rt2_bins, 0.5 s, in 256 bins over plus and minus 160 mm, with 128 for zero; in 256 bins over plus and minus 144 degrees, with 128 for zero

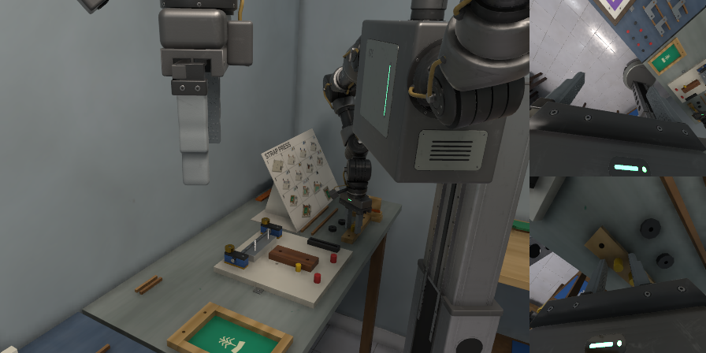R 40 -420 34, 0 1 -100, 48 -88 -1, 38. L 427 477 587, 0 0 -100, 0 -100 0, 110. Base. Camera 381 856 703, -3 -93 -36, -100 2 2

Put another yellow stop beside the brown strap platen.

0 128 128 127 128 128 128 255 128 128 128 128 128 128 0 128 128 128
